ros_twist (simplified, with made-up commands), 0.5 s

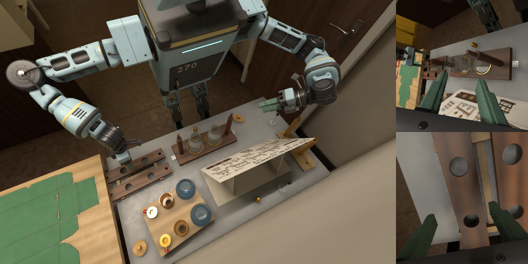R 283 -441 814, 0 -1 -100, 100 4 0, 76. L 411 158 1015, -48 -66 -58, 12 61 -79, 42. Base. Camera 719 -295 1604, -46 23 -86, 44 90 0

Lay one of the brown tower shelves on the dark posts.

right_twist: {linear: {x: 0.014, y: 0.001, z: -0.112}, angular: {x: 0.00, y: 0.00, z: 0.02}}
right_gripper: {position: 0.076}
left_twist: {linear: {x: 0.000, y: 0.000, z: 0.001}, angular: {x: 0.00, y: 0.00, z: 0.00}}
left_gripper: {position: 0.042}
cmd_vel: {linear: {x: 0.000, y: 0.000}, angular: {z: 0.000}}
